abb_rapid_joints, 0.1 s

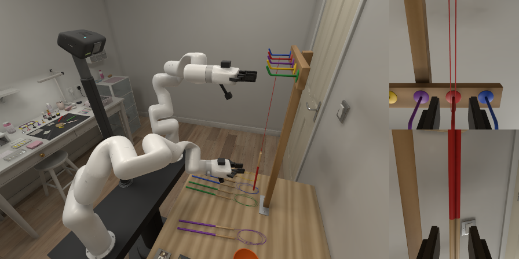R joints 48 36 9 102 -141 52 -29, 550 213 199, 90 43 -9, -43 90 0, 30. L joints 48 -35 -23 117 -94 32 -101, 545 251 678, 100 9 0, -9 100 0, 30. Camera 663 -493 898, -38 75 -54, 90 43 -5
T_ROB_R: MoveAbsJ [47.6,36.2,8.7,102.5,-141.4,52.1,-28.8], vmax, fine, tool0;
T_ROB_R: g_MoveTo 29.8;
T_ROB_L: MoveAbsJ [47.6,-35.3,-23.1,117.2,-94.1,32.5,-100.9], vmax, fine, tool0;
T_ROB_L: g_MoveTo 29.7;

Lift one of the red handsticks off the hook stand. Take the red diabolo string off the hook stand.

T_ROB_R: MoveAbsJ [47.6,36.3,8.6,102.3,-141.5,52.1,-28.8], vmax, fine, tool0;
T_ROB_L: MoveAbsJ [47.6,-35.2,-23.1,117.1,-94.2,32.4,-100.8], vmax, fine, tool0;
